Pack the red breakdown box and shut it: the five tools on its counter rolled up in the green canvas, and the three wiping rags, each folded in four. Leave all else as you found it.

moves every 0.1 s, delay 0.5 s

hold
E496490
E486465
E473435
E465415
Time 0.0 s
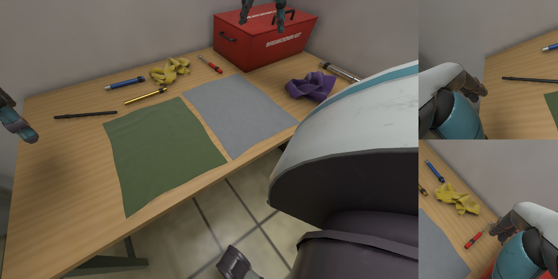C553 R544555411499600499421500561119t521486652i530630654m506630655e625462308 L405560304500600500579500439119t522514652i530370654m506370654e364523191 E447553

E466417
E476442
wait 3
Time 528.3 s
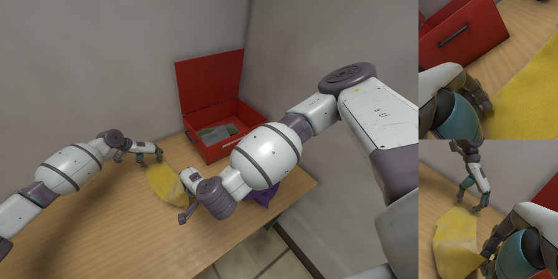C546 R481655326492599515453483586000t521552651i531569654m506566653e592558345 L423681381501600500414501449049t521477653i530407654m505407655e364613265 E488545

hold
hold
Lt500501501
Li501500501
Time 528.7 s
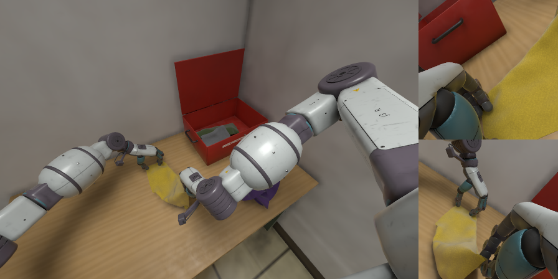C546 R481655326492599515453483586000t521552651i531569654m506566653e592558345 L423685381501600501413502450047t522475653i530408654m506408655e365615265 E488545

hold
Lt501500500
L501504500t501492499i500504499m500503499
Lt501483497i500510498m500506499
L502504501t502474494i499516496m501509498
L502504501t502474493i499517496m501510498
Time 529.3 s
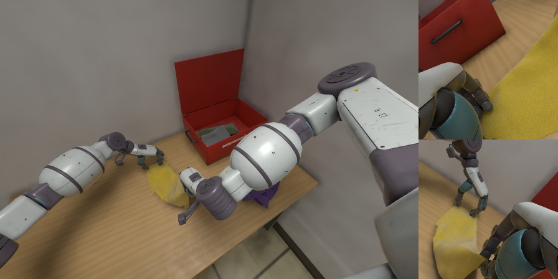C546 R481655326492599515453483586000t521552651i531569654m506566653e591559345 L423685381501600501413501451047t521476653i530408655m506408655e365615266 E488545

L502503501t501484496m500508499
L501501501t500494499m500506500
L501501501t500501502i500502501
L501501501t499504502i500501501
L502501501t499506503i501499502m500500501
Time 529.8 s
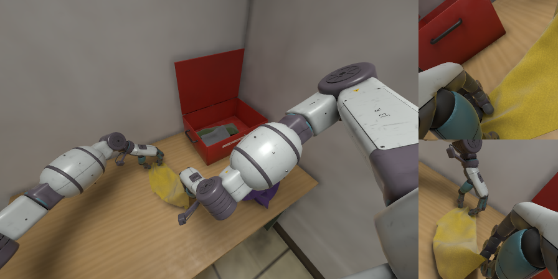C546 R481655326492599515453483586000t521552651i531569654m506566653e592559345 L424686381501600501413502451024t522461651i530418653m506414653e365615266 E488545

Lt499505502
L502502501t499507502i500495502m500498501
Lt499507502i500493502m500497501
L502502501t499510503i500493503m499499502
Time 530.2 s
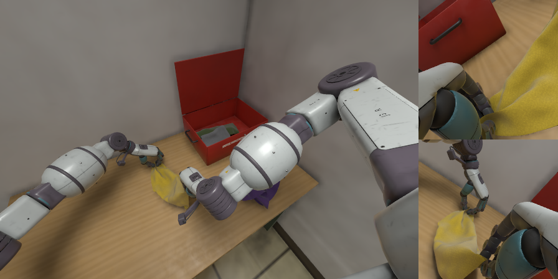C546 R481655326492599515453483586000t521552651i531569654m506566653e592558345 L425686382502600501413502451002t523448648i529427651m506423652e366615266 E488545

Lt500509503i500493503
L501504500t500508502
Lt500506501i500495501
hold
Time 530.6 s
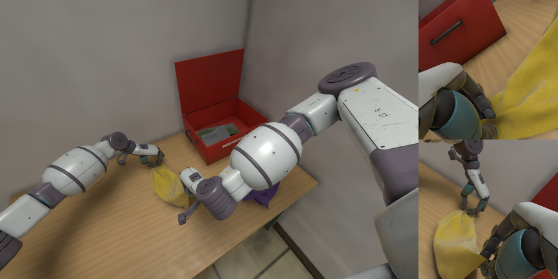C546 R481655326492599515453483586000t521552651i531569654m506566653e592558345 L425686382502600501413502451008t522454651i530428652m506423653e366616267 E488545

Lt500505501i501495501
hold
Lt500500501i500500501m501502500
L500505500t501496499i500502499m501502499
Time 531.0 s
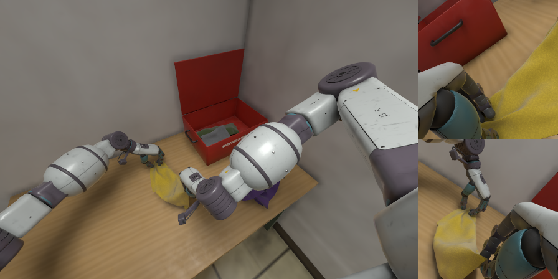C546 R481655326492599515453483586000t521552651i531569654m506566653e591558345 L426685383502600501413502451019t521462653i529423655m505422655e367615267 E488545

Lt501488497i500508498m500505498
Lt502482495i500511497m500506498
Lt502482495i500511497m500506498
L500503500t502481493i499512496m500507498
Lt502482493i499512496m500506498e499497501
L500503500t502482492i499513495m500505498
L500503501t502481492i500514495m500504499
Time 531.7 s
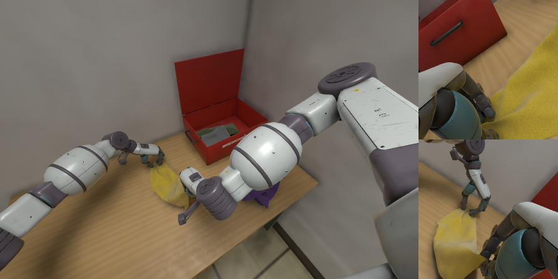C546 R481655326492599515453483586000t521552651i531569654m506566653e591558345 L426686383501600501413502451015t521460653i530424654m506424654e367615268 E488545

hold
Li500515495m501504499
Lt502479492
L501503500i499516494m500504498
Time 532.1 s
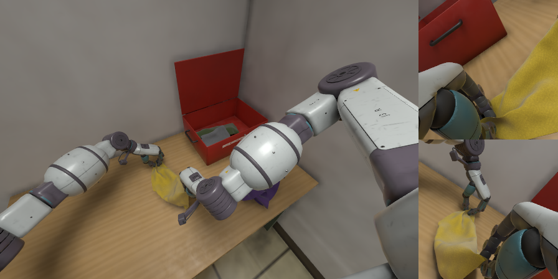C546 R481655326492599515453483586000t521552651i531569654m506566653e592558345 L426686382502600501413502451000t522449650i529430653m506432652e367615267 E488545

Lt502478491m500504498
L501502500i499517494m500505498
Lt502478491
hold
Lt502477490i500517493
Lt502476490i500518493m500505498
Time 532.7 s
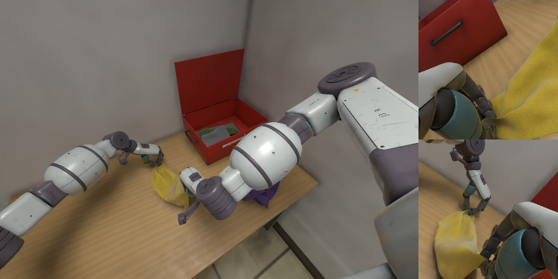C546 R481655327492599515453483586000t521552651i531569654m506566653e592558345 L426686383502600501413502451000t523449651i530430654m506434652e367615268 E488545

hold
Lt502476490
hold
L500501499
L500498499
L500493499
L500488499
L501485499
L501485498
L501486499
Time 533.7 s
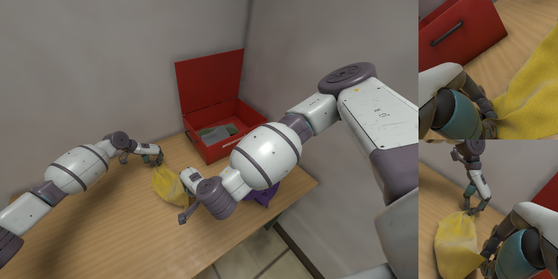C546 R481655326492599515453483586000t521552651i531569654m506566653e592558345 L427685383502600501413502451000t523449652i531431654m506436652e367615268 E488545

L501485499
L501487500
L500489500
L500493499
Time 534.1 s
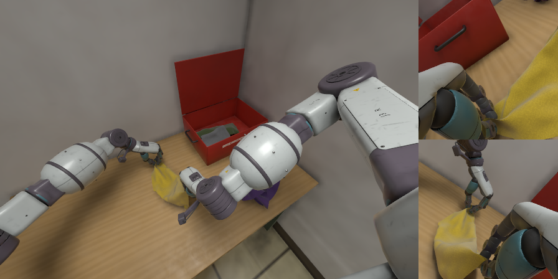C546 R481655326492599515453483586000t521552651i531569654m506566653e592558345 L427681382501600501413502451000t523449652i531431654m506436652e365613268 E488545

hold
hold
hold
hold
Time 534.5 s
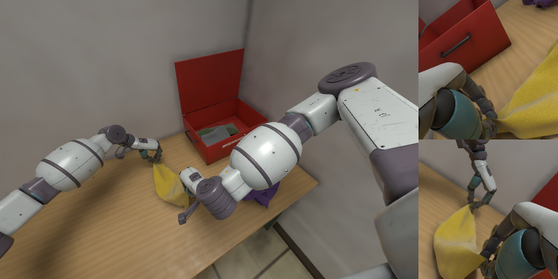C546 R481655326492599515453483586000t521552651i531569654m506566653e592558345 L427675382501600501413502451000t523449652i531431654m506436652e364611267 E488545

hold
hold
L501501500
hold
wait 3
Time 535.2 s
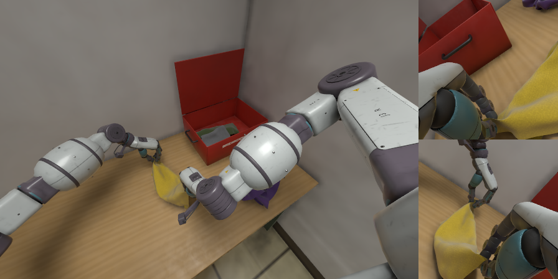C546 R481655326492599515453483586000t521552651i531569654m506566653e592558345 L427674382501600501413502451000t523449652i531431654m506436652e363611267 E488545

hold
R500498500 L501493501
R500495501499500500500 L502486502
R500492502 L503476504
R501490502498500499500 L504473503
R501489501498499499500 L505469504
R501488502e503486500 L505468504e495487507
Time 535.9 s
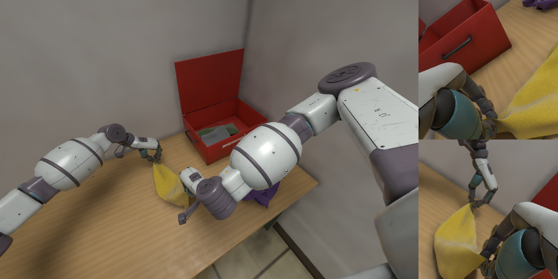C546 R481655326492599515453483586000t521552651i531569654m506566653e592558345 L427674382501600501413502451000t523449652i531431654m506436652e363611267 E488545

R501489502499499500500e503487500 L504468503e495486507
R501489501e503487500 L504468503e496487507
R500487501499499499500e504488499 L504468503e497488507
R500488501500498499500e504488499 L505468503
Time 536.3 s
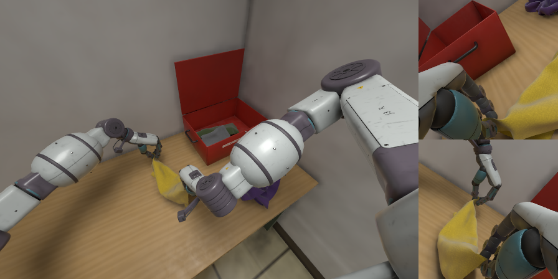C546 R481652327492599514452484587000t521552651i531569654m506566653e593556345 L428666383501600501413502451000t523449652i531431654m506436652e362608269 E488545

R501488501e504489498 L504470502
R501489501500499500500e505490498 L503470502
R501489501e505490498 L503472501
R501490501500499500500e505491499 L503474501
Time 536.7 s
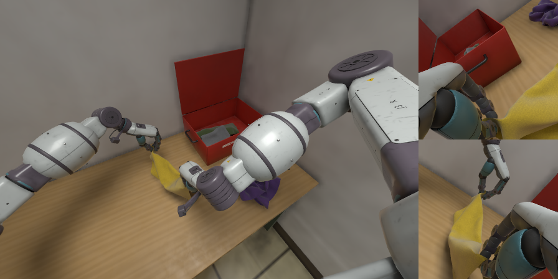C546 R481648327492599512451486586000t521552651i531569654m506566653e594551345 L430653384501600501413502451000t523449652i531431654m506436652e361603271 E488545

R501489501500499500500e505490498 L502472501
R501490500500498500500e505491498 L502473500
R499491499500498500500 L500477498
R497494498499497500500 L497486495
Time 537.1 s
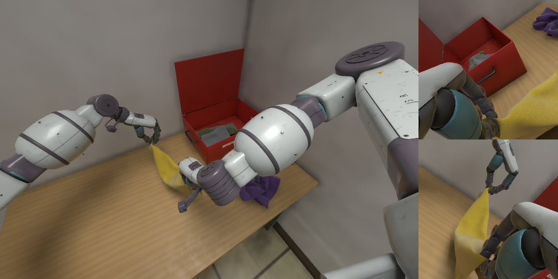C546 R482643328493599512450486585000t521552651i531569654m506566653e596546344 L431641385501600501413502451000t523449652i531431654m506436652e360598274 E488545

R493501496499497499500 L489499491
R489506494499497499500 L481509488500499499500
R486511492499497499500 L477518485
R485510492499497499500e481506507 L476518484
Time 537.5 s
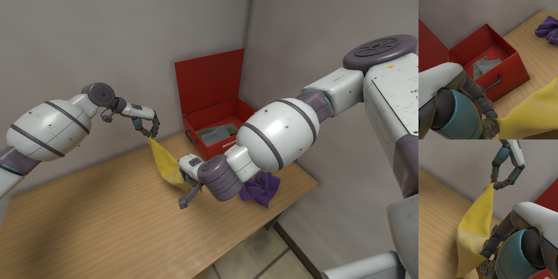C546 R482639328493599512448486584000t521552651i531569654m506566653e598543343 L433630385501600501413502451000t523449652i531431654m506436652e359594276 E488545

R485509492499498500500e480505507 L477516485500499500500
R487510492499498500500 L477518485
R487512492499498499500 L479519484
R487512492499497499500 L478519484
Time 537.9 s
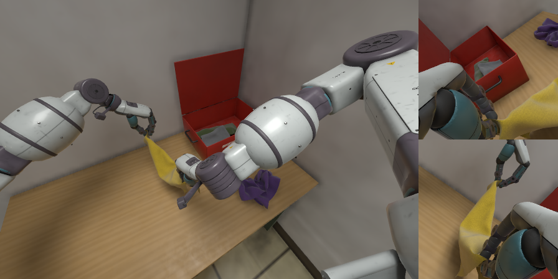C546 R479638326493599510445488582000t521552651i531569654m506566653e595542344 L429628382501600501413502451000t523449652i531431654m506436652e356593273 E488545

R486512492499497500500 L479518484
R486513492499497500500e482510505 L478520484500499500500
R486513492499497500500e480509505 L480519484
R486513492499497500500e480509504 L479519484
